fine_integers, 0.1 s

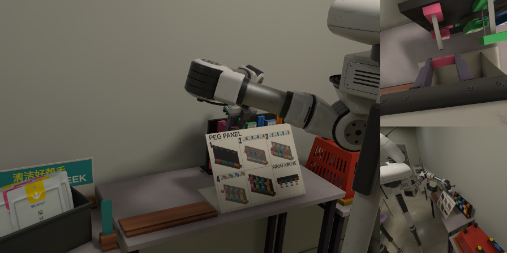R 723 -151 209, 33 -10 -94, -30 -95 -1, 41. Base. Camera -145 892 702, 68 -65 -34, -68 -73 4
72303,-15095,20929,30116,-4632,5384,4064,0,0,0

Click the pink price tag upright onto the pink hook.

72598,-15178,20932,30115,-4630,5384,121,5,-4,-1
